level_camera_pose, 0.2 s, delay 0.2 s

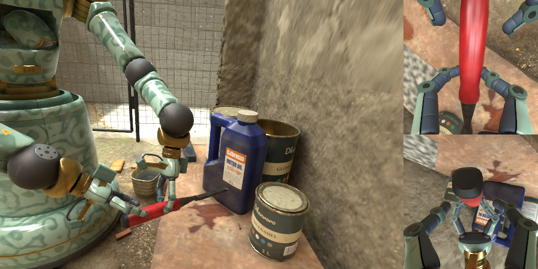R -99 274 317, 78 58 23, -47 31 82, 43, tips 0 -26 96, 0 28 96. L -58 287 339, -9 92 -39, -51 29 81, 14, tips 0 13 95, 0 -13 95. Camera 413, 2 36 93, 100 -6 0
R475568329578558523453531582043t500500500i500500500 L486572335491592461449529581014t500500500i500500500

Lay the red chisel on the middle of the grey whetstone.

R462559326578558523453531582056t500492501i500505501 L486572337495593463428523565000t500465470i500540453
